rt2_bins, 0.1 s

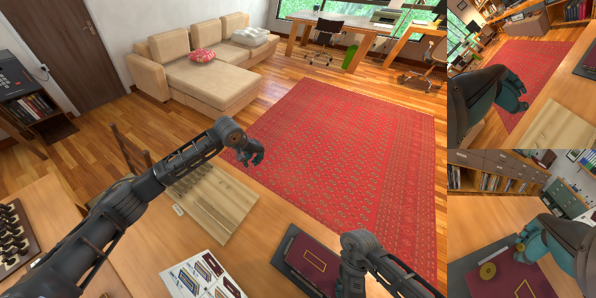R 389 -335 74, 0 0 -100, -97 -23 0, 22, tips 15 27 124, 24 61 126, 6 67 126, -10 40 66. L 645 72 280, -2 3 -100, -73 69 3, 20, tips 15 -29 125, 24 -64 126, 6 -65 125, -10 -41 66. Base. Camera 233 28 818, 62 24 -75, 36 -93 0

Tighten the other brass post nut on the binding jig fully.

0 128 128 128 128 128 128 252 129 137 125 128 124 126 128 124 126 128 128 127 128 128 128 128 128 128 201 128 128 128 128 128 128 128 128 128 128 128 128 128 128 128
